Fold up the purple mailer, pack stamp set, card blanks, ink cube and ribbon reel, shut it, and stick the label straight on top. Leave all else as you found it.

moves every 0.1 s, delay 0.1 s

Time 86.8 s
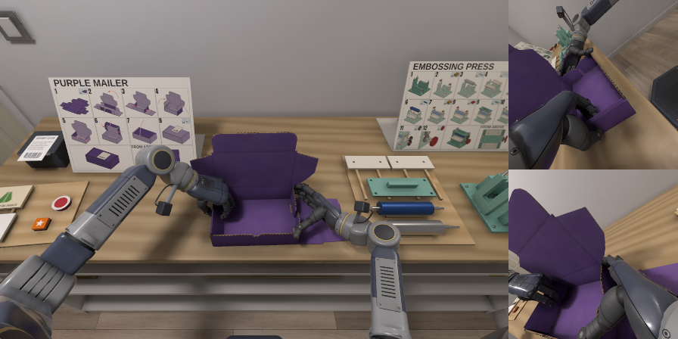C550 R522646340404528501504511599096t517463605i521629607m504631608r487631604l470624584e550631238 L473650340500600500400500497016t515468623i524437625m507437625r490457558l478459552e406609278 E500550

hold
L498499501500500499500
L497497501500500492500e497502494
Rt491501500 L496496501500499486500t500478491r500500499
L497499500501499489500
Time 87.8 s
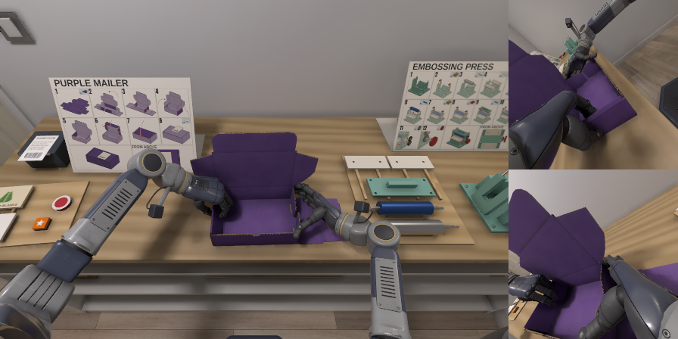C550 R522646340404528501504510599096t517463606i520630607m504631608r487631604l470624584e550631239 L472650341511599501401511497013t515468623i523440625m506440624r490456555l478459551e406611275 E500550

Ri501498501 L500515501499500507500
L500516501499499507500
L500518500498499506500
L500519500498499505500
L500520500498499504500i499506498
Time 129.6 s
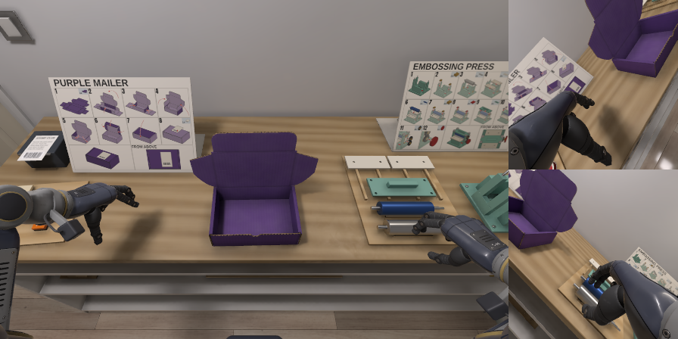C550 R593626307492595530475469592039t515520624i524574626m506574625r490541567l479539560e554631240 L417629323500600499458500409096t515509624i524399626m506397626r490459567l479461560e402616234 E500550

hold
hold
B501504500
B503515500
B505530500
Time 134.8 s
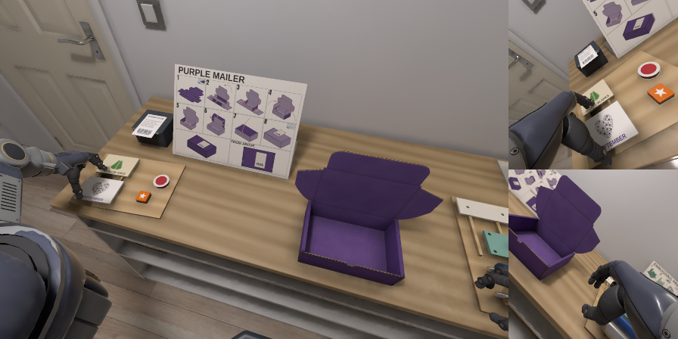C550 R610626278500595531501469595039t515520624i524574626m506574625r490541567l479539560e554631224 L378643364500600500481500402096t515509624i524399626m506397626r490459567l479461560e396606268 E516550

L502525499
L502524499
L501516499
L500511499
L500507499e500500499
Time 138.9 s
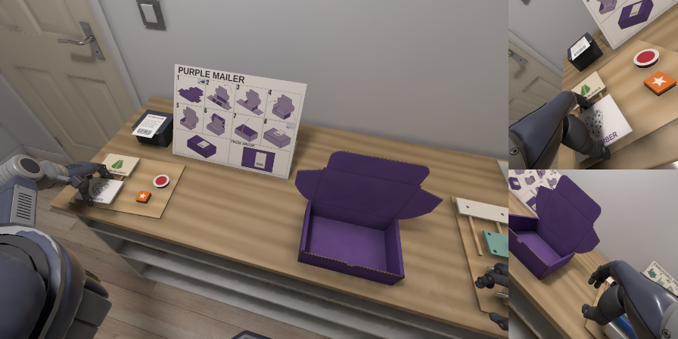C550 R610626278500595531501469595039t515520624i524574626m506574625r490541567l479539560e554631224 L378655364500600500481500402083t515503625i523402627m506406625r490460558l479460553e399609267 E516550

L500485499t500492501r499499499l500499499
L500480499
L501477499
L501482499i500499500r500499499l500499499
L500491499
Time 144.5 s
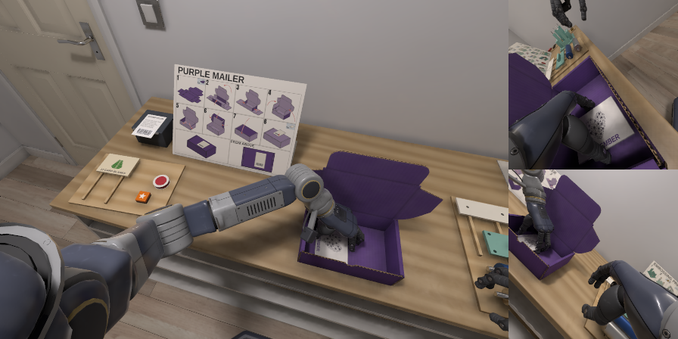C550 R610626278500595531501469595039t515520624i524574626m506574625r490541567l479539560e554631224 L552656321501600500403501524089t515507624i523402627m507405625r490458556l478458550e454612307 E516550

Lm500495500
hold
Lm500495500
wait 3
Li500498499
Li500497499
hold
Li500496499m500498501
Li500496499
Li500496499
Li500499500
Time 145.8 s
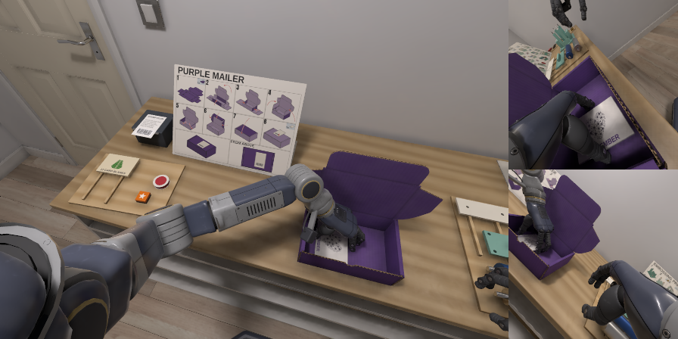C550 R610626278500595531501469595039t515520624i524574626m506574625r490541567l479539560e554631224 L552656321501600500403501524091t515507625i523400626m507402625r490458556l478458550e454612307 E516550

Li500502500m500499500
Li500504501
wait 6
Lm501499500
hold
Lm501500500
hold
hold
hold
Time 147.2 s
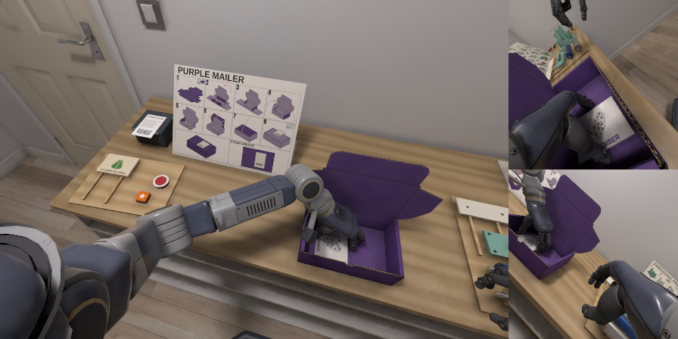C550 R610626278500595531501469595039t515520624i524574626m506574625r490541567l479539560e554631224 L552656321501600500403501524090t515507625i523403627m507402626r490458556l478458550e454612307 E516550

hold
hold
Lm500500501
hold
hold
hold
hold
hold
hold
Lm500501500
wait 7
L498499500
L498493500
L499482499e500492509
L499470499t500501500i500497500m500494500r500502503l500501501
L491462500t500502500i500496499m500493500r500502506l501502505
L477456500i500495499r500501505l500502504
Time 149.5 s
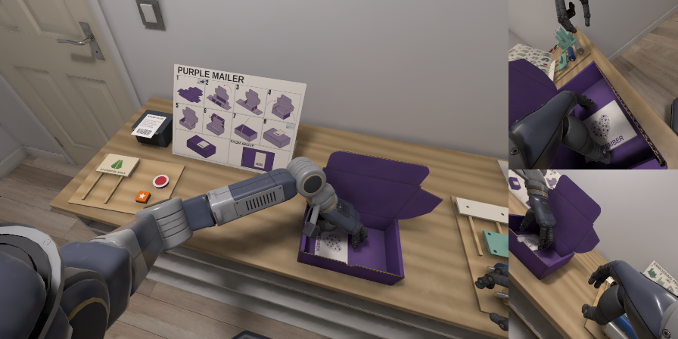C550 R610626278500595531501469595039t515520624i524574626m506574625r490541567l479539560e554631224 L552649321500600500403500524091t515507624i523402627m507402626r490458556l478458551e454609310 E516550

L468464500500496500500t500501500r500500503l501502506
L467483500500490500500r500500502
L463495502500484501500t500501500r500500502l501500504e470513482
L456498503499478501500r500500502l500500502e466517473
L449497505499475500500i501499500r500500502e466521463
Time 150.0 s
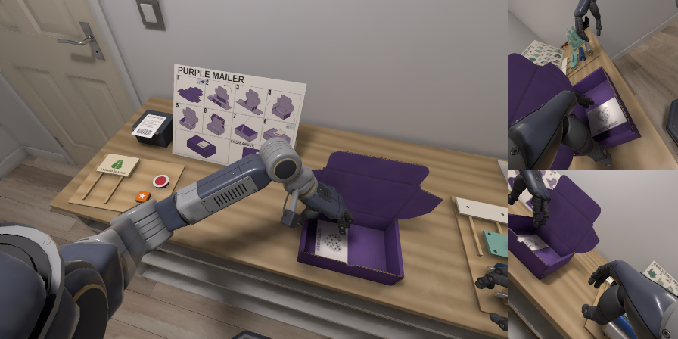C550 R610626278500595531501469595039t515520624i524574626m506574625r490541567l479539560e554631224 L536635322500600501400500509096t515509624i523397625m507396626r490459563l479461558e441611306 E516550

L444497506500474500500r500500502l500500501e471522455
L442498507500475501500r500500502e477520451
L441499508500478501500e485517450
L441500511500480501500e491513453
L441501515500482501500
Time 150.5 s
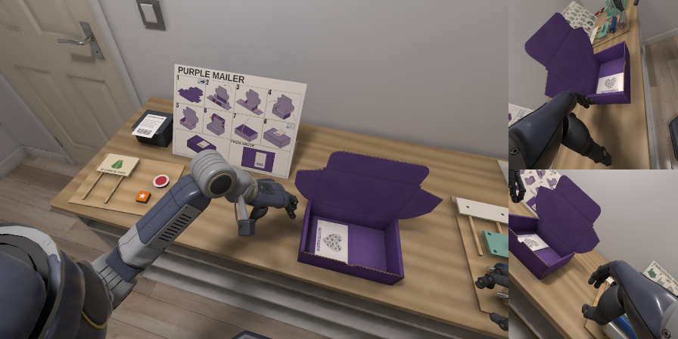C550 R610626278500595531501469595039t515520624i524574626m506574625r490541567l479539560e554631224 L505633326501600500407501463096t515510624i524397625m507396626r490459565l479461560e427623281 E516550

L441501519499484501500
L443501521499485501500
L444502523500486501500
L445502525500487501500
L446501527500488501500e480491504
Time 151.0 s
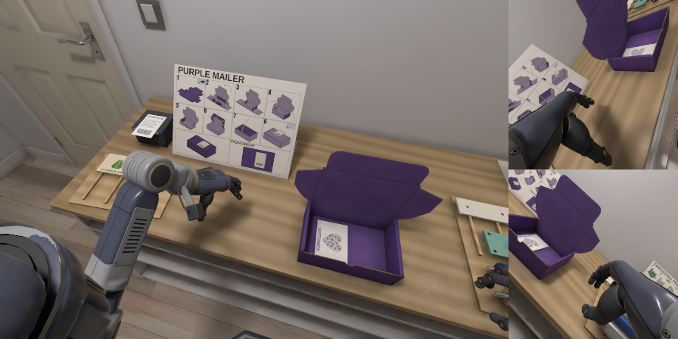C550 R610626278500595531501469595039t515520624i524574626m506574625r490541567l479539560e554631224 L473634337501600500423501436096t515510624i524397625m507396626r490459566l479461560e425626265 E516550

L448501529500489501500
L448501529500489500500
L449501530500489500500
L449502531500489501500
L449502531501490501500e480485513
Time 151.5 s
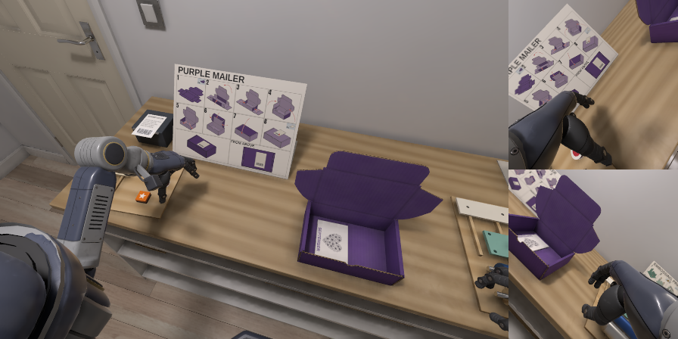C550 R610626278500595531501469595039t515520624i524574626m506574625r490541567l479539560e554631224 L444635354501600499439500420096t515510624i524397625m507396626r490459566l479461560e415620269 E516550

L448502531501490500500e481483513
L448502530501489500500e484483515
L449502530501489501500e486483517
L449503529500489501500e487483519
L448504528500488501500e489482519
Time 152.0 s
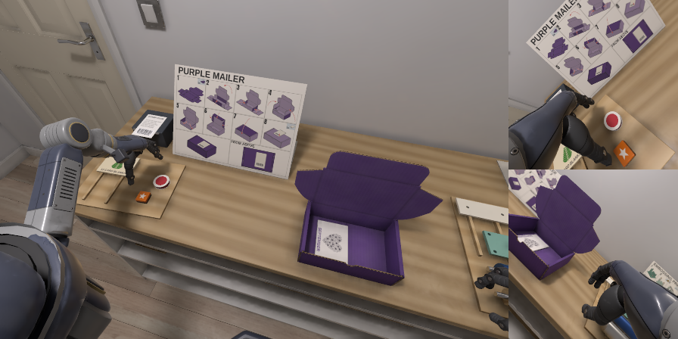C550 R610627278500595531501469595039t515520624i524574626m506574625r490541567l479539560e554631224 L415636372501600500457500410096t515510624i524397625m507396626r490459566l479461560e405611277 E516550

L448506527501488501500e491482519
L454509523501489501500e494483518
L463512517501491501500e497487516
L473511513501493501500e499490513
L482508509501495501500
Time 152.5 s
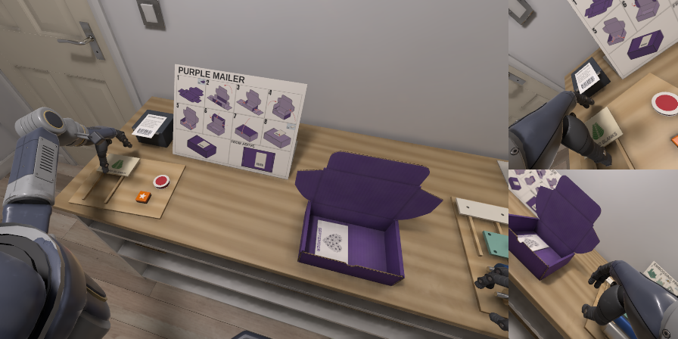C550 R610626278500595531501469595039t515520624i524574626m506574625r490541567l479539560e554631224 L389641386501600499476500403096t515510624i524397625m507396626r490459566l479461560e401601288 E516550

L490505504
L496501501
hold
L501499498500500500500
L501500498
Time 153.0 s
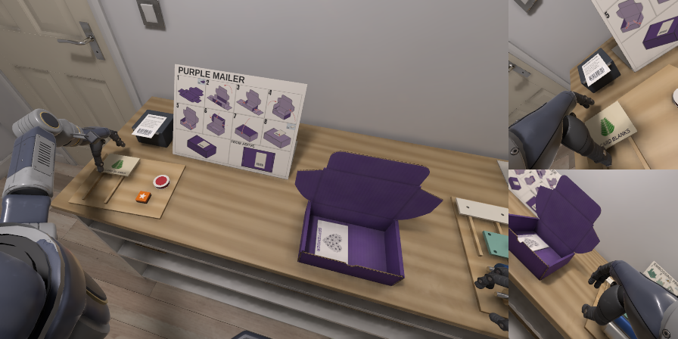C550 R610626278500595531501469595039t515520624i524574626m506574625r490541567l479539560e554631224 L383643389500600500481500402096t515510624i524397625m507396626r490459566l479461560e401599291 E516550

L502507500t500497501i500501500
L503519502500501500500t500492502i499502501m499502500r500500499l500500499
L503524501t500497501i500502500r500500501l501500500
L501519500t500498501i500498500m500501500
L501513499t500495501i500501500m500502500r500500499l500500499
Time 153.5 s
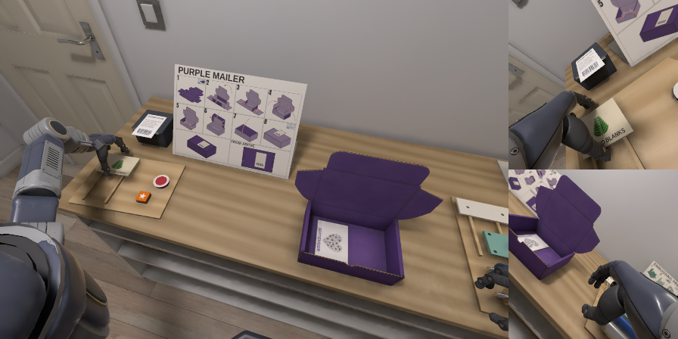C550 R610626278500595531501469595039t515520624i524574626m506574625r490541567l479539560e554631224 L384650389500600500480500402091t515504625i523400626m506397626r490459565l479461559e402600292 E516550

L501509498t500501500i500499500m501500500r500501500l500500501
L500505499t500497501i500503501m500503500r500500499l500500499
L500501499t500503499i500500499m500500499r500500501l500500501
Lt500497500i500503500m500502500r500500499l500500499
Lt500493501i500504501m500504500r500500497l500500497
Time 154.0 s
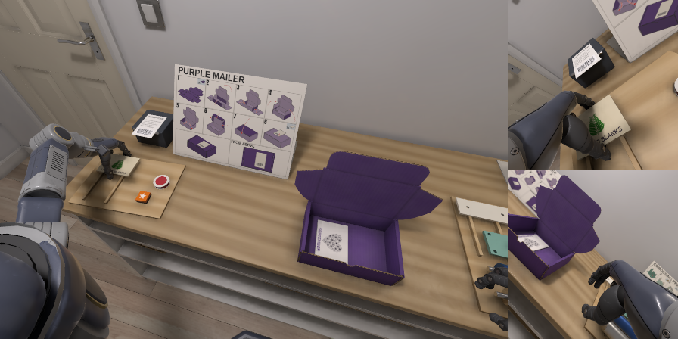C550 R610626278500595531501469595039t515520624i524574626m506574625r490541567l479539560e554631224 L384655390500600500480500402089t515504625i524400626m506399625r490460565l479461559e404601293 E516550

L501500499t500492501l501500497
Lt500492501i500505501m500505500r500500497
L501500499500501500500t500494500r500500497l501499498
Lt500494500i500504500m500504500l501499498
Lt500494500r500500497l500500498
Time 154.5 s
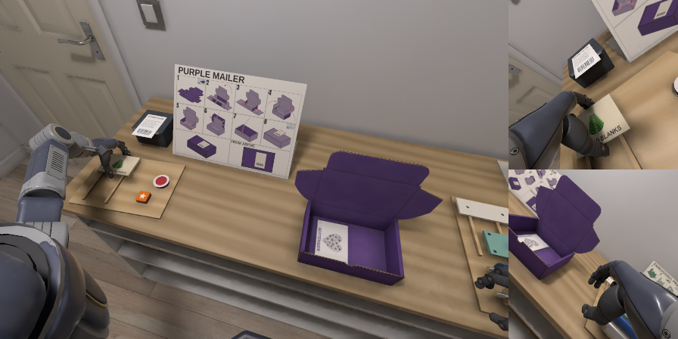C550 R610626278500595531501469595039t515520624i524574626m506574625r490541567l479539560e554631224 L384655390500600500479500402080t515498626i524404626m506402625r490460561l479460556e404601293 E516550

Lt500493500i500504500m500505500r500500497l500500498
Ll500500498
Li499504500m500506500r500499498l500499498
Lt501493500i499505500l500499498
L500499498t501492500m500507500
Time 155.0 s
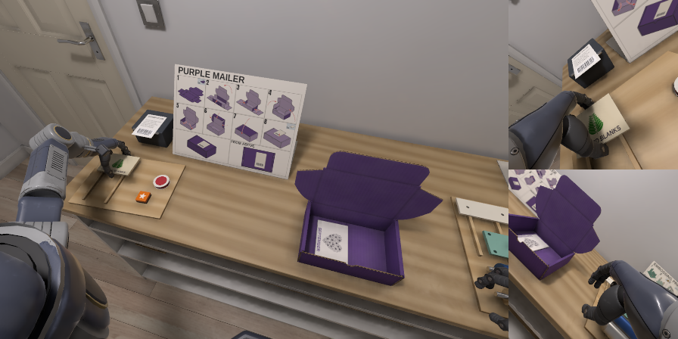C550 R610626278500595531501469595039t515520624i524574626m506574625r490541567l479539560e554631224 L384655390500600500479500402078t515497625i524405626m506403625r491460558l479460552e404601293 E516550

L500495498r499499499l500499499
L500490498
L500484499t500491500i500508501m501506500r499499499
L500480499r500499499
L501478499t500490500r500498499
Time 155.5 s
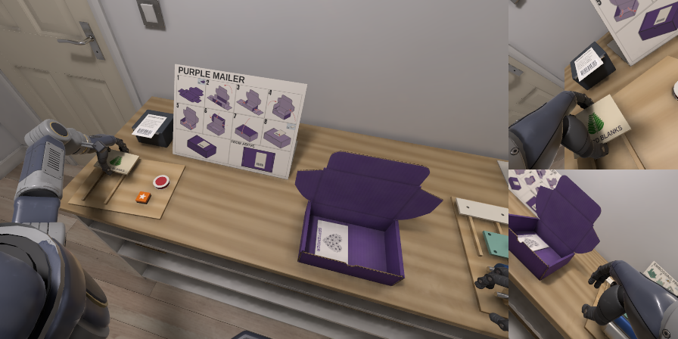C550 R610626278500595531501469595039t515520624i524574626m506574625r490541567l479539560e554631224 L384651389500600500479500402074t515496625i524406626m506407625r490458556l478459551e403601292 E516550

L501481500m500503500
hold
L500497499
hold
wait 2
L514491492500503500500e497504491
